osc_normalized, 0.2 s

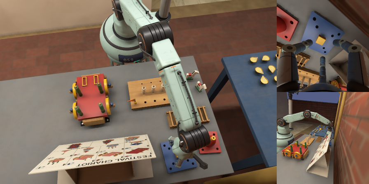R 639 129 88, -1 0 -100, 5 -100 0, 64, tips 0 -40 147, 34 20 147, -35 20 147. Base. Camera 777 -63 968, -45 6 -89, 15 99 -1

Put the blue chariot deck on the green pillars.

[0.003, -0.001, -0.113, 0.000, 0.000, 0.000, 0.10, 0.000, 0.000, 0.000, 0.000, 0.000, 0.000, 0.000, 0.000, 0.000, 0.000, 0.000, 0.000]
